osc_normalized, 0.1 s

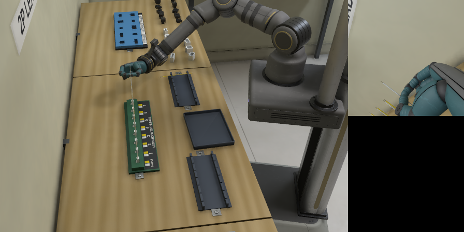R 572 197 934, -28 95 15, 96 29 -4, 0, tips 15 33 90, 16 42 92, 6 38 53. Base. Camera 259 1247 1647, 12 -77 -63, -99 -16 0

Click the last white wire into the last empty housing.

[0.002, 0.007, -0.007, 0.000, 0.000, 0.000, 1.00, 0.000, 0.000, 0.000, 0.000, 0.000, 0.000, 0.000, 0.000, 0.000, 0.000, 0.000, 0.000]
